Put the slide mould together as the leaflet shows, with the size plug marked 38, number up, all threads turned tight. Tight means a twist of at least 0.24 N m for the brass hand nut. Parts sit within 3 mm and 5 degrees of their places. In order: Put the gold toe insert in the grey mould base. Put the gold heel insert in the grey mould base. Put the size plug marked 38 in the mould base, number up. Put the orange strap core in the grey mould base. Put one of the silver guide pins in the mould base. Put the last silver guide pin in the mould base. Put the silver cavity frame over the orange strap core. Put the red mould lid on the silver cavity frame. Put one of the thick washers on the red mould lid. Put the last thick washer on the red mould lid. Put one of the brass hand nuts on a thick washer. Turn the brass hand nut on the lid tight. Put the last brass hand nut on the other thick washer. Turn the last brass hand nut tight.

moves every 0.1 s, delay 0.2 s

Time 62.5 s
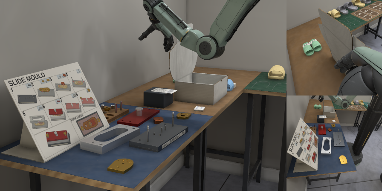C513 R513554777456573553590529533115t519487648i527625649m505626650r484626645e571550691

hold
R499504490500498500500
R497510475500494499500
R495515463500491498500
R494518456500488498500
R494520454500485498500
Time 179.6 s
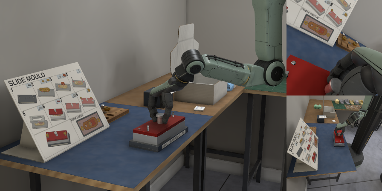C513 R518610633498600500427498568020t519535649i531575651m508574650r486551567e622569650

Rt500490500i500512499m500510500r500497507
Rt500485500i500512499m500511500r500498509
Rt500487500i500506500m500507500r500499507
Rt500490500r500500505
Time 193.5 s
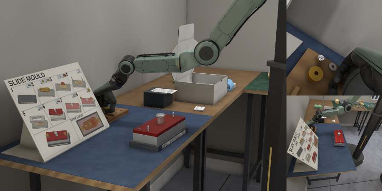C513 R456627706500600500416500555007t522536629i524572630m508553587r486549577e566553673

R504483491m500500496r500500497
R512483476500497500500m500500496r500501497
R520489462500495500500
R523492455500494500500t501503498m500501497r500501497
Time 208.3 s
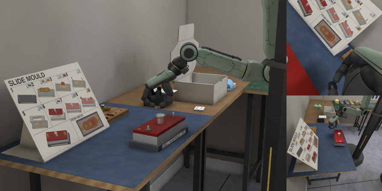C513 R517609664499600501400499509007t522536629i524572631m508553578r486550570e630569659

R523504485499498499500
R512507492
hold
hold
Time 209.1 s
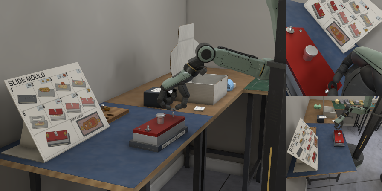C513 R531609656500600500400500505007t522536629i524572631m508553578r486550570e646566660

R500506501
R500505500
R500503500
hold
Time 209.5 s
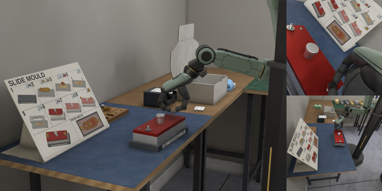C513 R531611656500600500400500505007t522536629i524572631m508553578r486550570e646566660

hold
R500503500
R500507500
R500509500
R500508500
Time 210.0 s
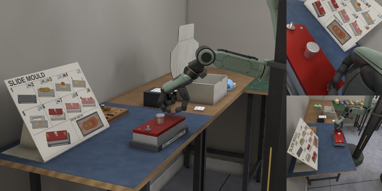C513 R531612656500600500400500505007t522536629i524572631m508553578r486550570e646566660

hold
R500501500
hold
hold
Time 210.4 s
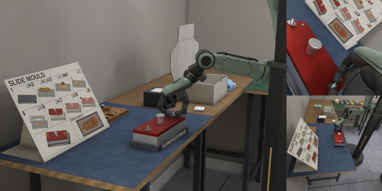C513 R531615656500600500400500505007t522536629i524572631m508553578r486550570e647566660

Rt500503498i500497499r500501500
Rt500501500i500499500
Rt500499500i500501500r500499500
Rr500499500
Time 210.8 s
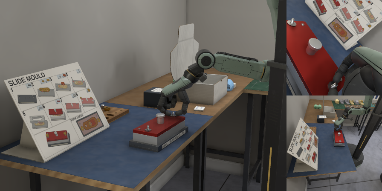C513 R531615656500600500400500505007t522536629i524572631m508553578r486550570e647566660

Rt500498500i500502500
Rt500497500i499506500m500499505r500499504
Rt500493501i499509500m500500507r500499507
Rt500496500m500500507r500499507
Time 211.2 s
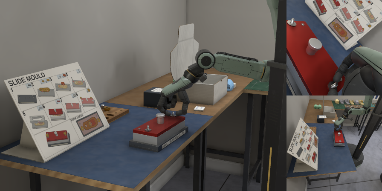C513 R531615656500600500400500505010t522534629i524574631m508553579r486549571e647566660

Rm500500506r500500505
Rt500501499r500500503
Rm500500503r500500502
hold
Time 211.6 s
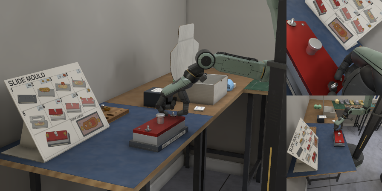C513 R531615656500600500400500505018t522530629i523582631m508553588r486548578e647566660

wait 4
R499498500
R496489500
R490479500
R474480499
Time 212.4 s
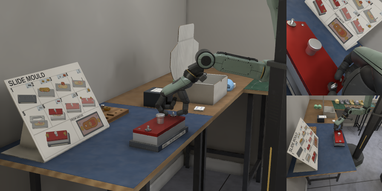C513 R530615656500600500400500505017t522531629i523582631m508553590r486548579e647566660

R458486499
R457491499
R466493499
R483495499
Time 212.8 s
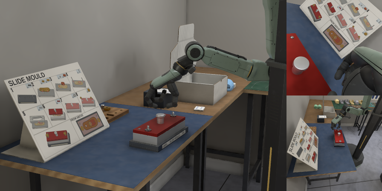C513 R515607655500600500400500505017t522531629i523582631m508553590r486548579e629569660

R496497500
hold
hold
hold
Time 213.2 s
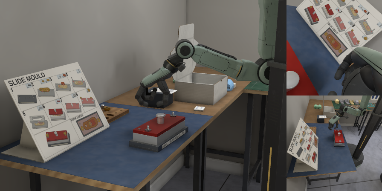C513 R511605655500600500400500505017t522531629i523582631m508553590r486548579e624569660

Rt500498504i499505506m500500505
Rt500486515i500518516m499502524
Rt502471520i501533518m498526549
Rt499464514i504535510m499564552
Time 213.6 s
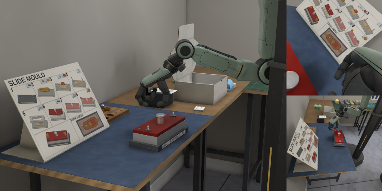C513 R511605655500600500400500505025t522527635i522589640m508552599r486548579e624569660

Rt498472504i506519503m501561532
Rt497485498i507506500m502543509
Rt498494498i505503499m502519499
Ri502503499m501509499
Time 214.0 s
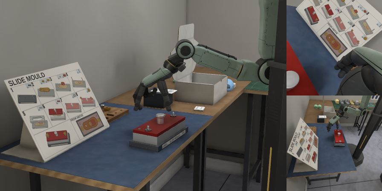C513 R511605655500600500400500505111t521489648i529622650m507617651r486548579e624569660

hold
R499500501t499506501i500496501m500498500
R492502510500500504500t500510501i500492501m500494500
R484503521500500509500t500512501i500490500m500491500
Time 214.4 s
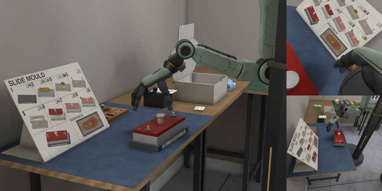C513 R511605655500600500400500505115t520488648i531624649m508625650r486548579e624569660

R480504527501500513500t500511500i500490499m500490500
R478504529502500517500t500511500i500491500m500489500
R479504528503500518500t500511500i500490500m500489500
R479504529503501518500t500511500i500490500m500489500
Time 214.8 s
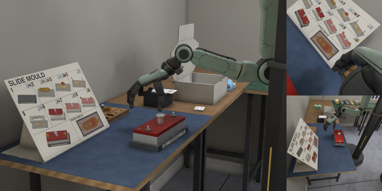C513 R501607666482598501402482505089t520504649i531610650m508613650r486548579e626569659

R475505532504501515500t500511500i500489500m500489500
R471506536505501512500t500511500i500490500m500489500
R468505538504501507500t500510500i500489500m500490500
R467505539503501501500t500507500i500495500m500490500
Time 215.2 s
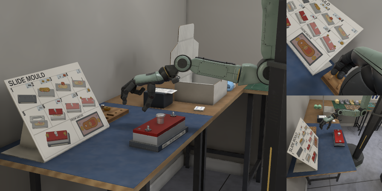C513 R489609680461592506408461504061t520517649i530597650m508598650r486548579e623569659

R466503539501501495500t500501500i500495500m500495500
R466503537499501489500t500502500i500496500m500496500
R468502534498500485500i500498500m500499500
R472502530497500484500t500499500
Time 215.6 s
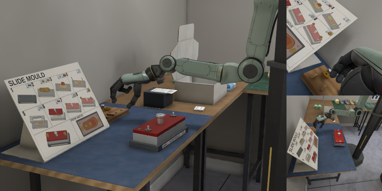C513 R474611697467594507406467504047t520523649i530589650m508589650r486548579e602568666

R474501529497500485500t499500500
R475501527497500486500t500505500i500497500m500497500r500500499
R478503524497501488500t500501500i500501500m500500501r500500501
R485510517498501492500i501500500m500500501r500500501
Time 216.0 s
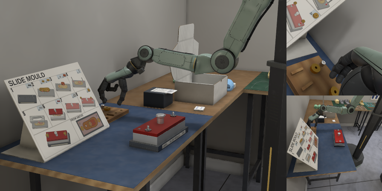C513 R463612709490599502401490505044t519524649i530588650m508588650r486548579e578559678

R492513509499500496500i500501500m500501500
R497508504i500499500
R500501501
hold
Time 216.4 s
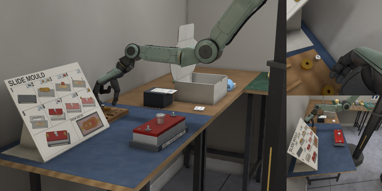C513 R459617714499600500400499505045t519524649i531588650m508588650r486548580e568552683

hold
R499506500
R499512501
R500513501
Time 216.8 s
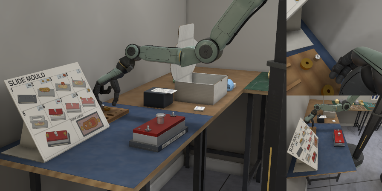C513 R459617714498600500400498505044t519524649i531587650m508588650r486548580e569552683

R500511500
hold
hold
R501501500t500501500
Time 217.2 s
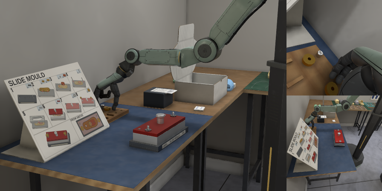C513 R458622714498600500400498505045t519524649i531587650m508588650r486548580e568552683

hold
Rt500502500i500499500m500498500
Rt500505500i500496500m500495500
R500502500i500496500m500495500
Rt500505500i500496500m500495500
Rt500505500i500496500m500495500
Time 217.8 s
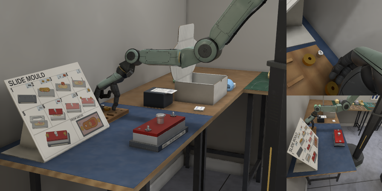C513 R459622714498600500400498505039t519526649i531585650m508585650r486548580e568552683

Rt500505500i500496500m500495500
Rt500506500i500496500m500495500
Rt500506500i500496500m500495500
Rt500507500i500496500m500494500
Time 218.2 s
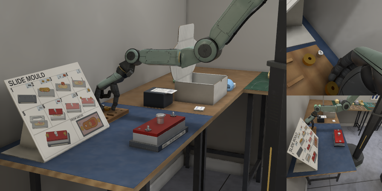C513 R459622714498600500400498505030t519529649i531579650m508578650r486548580e568552683

Rt500507499i500496500m500494499
Rt500503499i500495500m500500499
Ri500495500
Rt500505499i500500499m500498499
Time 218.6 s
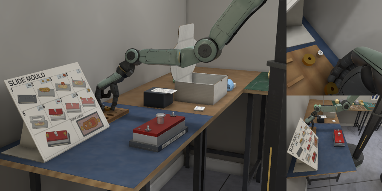C513 R459622714498600500400498505025t520530649i531575650m508575650r486548580e568552683

Rt501511498i499499499m500495499r500500498
Rt501517497i499496499m500492498r500500496
Rt502520495i499493498m499491497
Rr500500496
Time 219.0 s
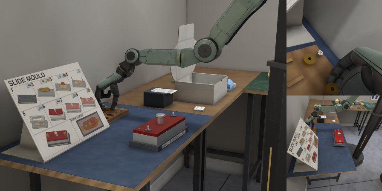C513 R459622714498600500400498505023t520532649i531574650m508575650r486548578e568552683

Rt501518495r500500497
Rr500500497
Rr500501497
hold
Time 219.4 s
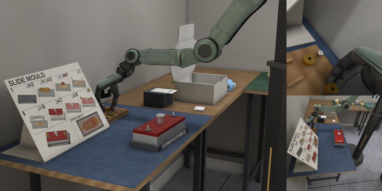C513 R459622714498600500400498505022t520533649i531574650m508574650r487549574e568552683

Rr500501497
hold
Rr500501497
hold
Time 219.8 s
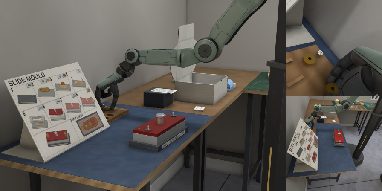C513 R459622714498600500400498505022t520533649i531574650m508574650r486550570e568552683

hold
Ri499493498m500491496r500501499
hold
R500500500
R502492498
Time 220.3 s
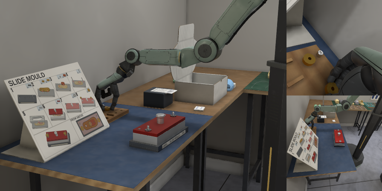C513 R459622714498600500400498505022t520533649i531573650m508574650r486551568e568552683

R506484495
R517483485
R528488476
R535492470
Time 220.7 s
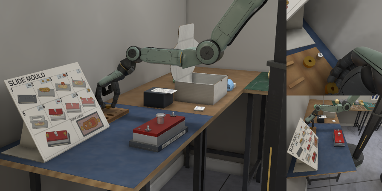C513 R461617713498600500400498506022t520533649i531574650m508575650r486551568e570553682

R537492468
R539493467
R539492466
R539492467499500499500
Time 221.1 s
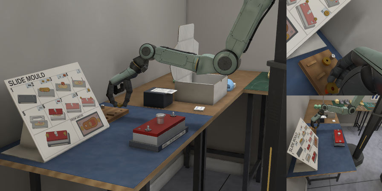C513 R479613698497600501400497506022t520533649i531574650m508575650r486551568e591564671

R539492466
R539493466
R538493466
R539492466
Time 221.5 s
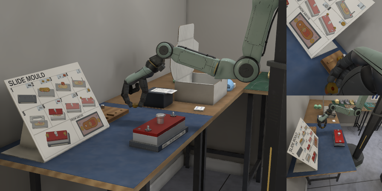C513 R494610685497600501400497506022t520533649i531574650m508575650r486551568e605568664

R539492467
R539493467
R539493466t500517496
R538492467
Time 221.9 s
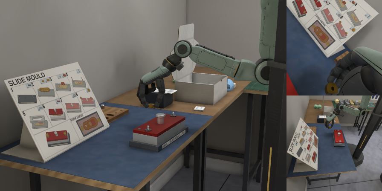C513 R513606669497600501400497506022t520533649i531574650m508575650r486551568e628569658

R536493469
R528498475
R518505484
R509506492
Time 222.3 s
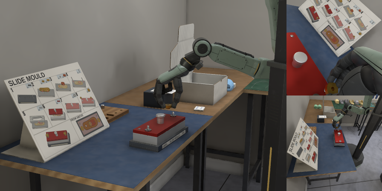C513 R529603656497600501400497506022t519533649i531573650m508574650r486551568e644567660

hold
hold
hold
R499502501
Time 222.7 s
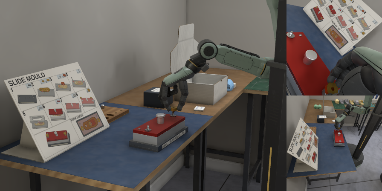C513 R531605654498600500400498506022t519533649i531573650m508574650r486551568e647566661

R499504501
R499504501
R500504500
R500505500
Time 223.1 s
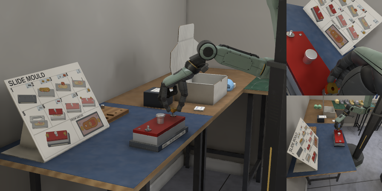C513 R531606655498600500400498506022t519533649i531573650m508574650r486551568e647566660

R500506500
R500504500
hold
hold
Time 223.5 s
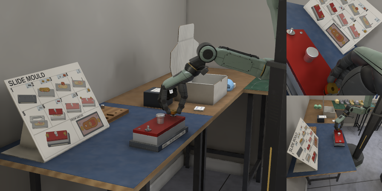C513 R531608655498600500400498506022t519532649i531573649m508574650r486551568e647566660

R500501500500508500500
R500501500500516500500
R500501500500519500500
R500501500500518500500
R500500500501511500500
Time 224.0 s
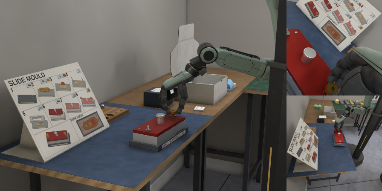C513 R531608654498600500402498521022t518533649i531573649m508575650r486551568e646566663

hold
hold
Rt502513497i499495499m500493498
Rt501504499i500498499m500497499
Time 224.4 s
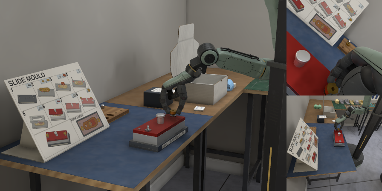C513 R531608655498600501406498534022t518533649i531573649m508575650r486551568e645566664

Rt500499500i500501500m500500499
R500501500m500501500
Ri500501500
Rt500499500i500501500m500501500
Rt500497500i500503500m500503500
Rt500494499i500508500m500508499r500499503
Rt501493499i500511500m500511499r500498507
